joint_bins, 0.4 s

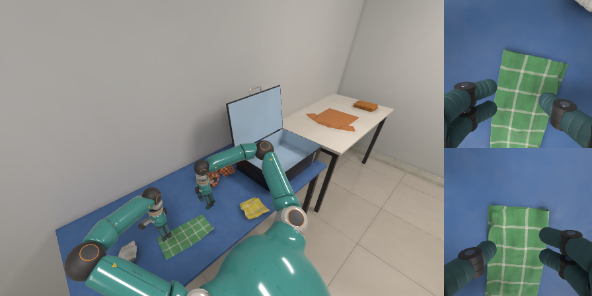R joints 143 59 -100 103 -64 79 66, 487 -95 165, 1 -1 -100, -100 -4 -1, 40, tips 0 -29 145, 12 28 146, -12 28 147. L joints 148 69 -109 110 -63 76 64, 476 154 163, 1 -1 -100, 100 3 1, 40, tips 0 29 146, 12 -28 146, -12 -28 146. Torso joints 366. Base. Camera -150 317 1011, 64 -53 -56, -65 -76 -1

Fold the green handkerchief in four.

121 118 134 124 123 127 99 100 128 124 128 128 132 128 128 132 128 129 132 128 128 129 131 125 81 128 128 128 128 128 128 128 128 128 128 128 128 128
